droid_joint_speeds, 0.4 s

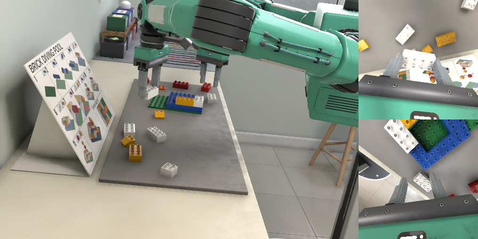R joints 93 49 -96 124 89 -85 7, 467 -186 100, 0 0 -100, 93 -37 0, 46. L joints 109 47 -107 106 -79 84 48, 565 235 170, 0 1 -100, 16 99 1, 62. Torso joints 587. Base. Camera 239 1287 523, 20 -91 -37, -96 -25 10

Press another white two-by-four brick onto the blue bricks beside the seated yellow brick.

[-0.08, 0.26, -0.10, 0.07, -0.15, 0.09, -1.34, 0.58, -0.02, -0.60, 0.04, -0.17, 0.10, -0.10, 0.67, 0.52, 0.000, 0.000, 0.000, 0.000]
